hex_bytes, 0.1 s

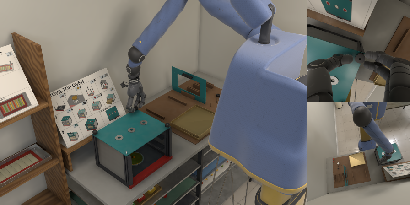R -128 1214 1844, 0 100 0, 47 -1 88, 28, tips 0 -26 158, 15 24 160, -15 24 160. Base. Camera 1440, -1 54 84, 100 2 0

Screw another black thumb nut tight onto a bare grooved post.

7FE7FB8037FF805660D13800800800800800800800800800800800800
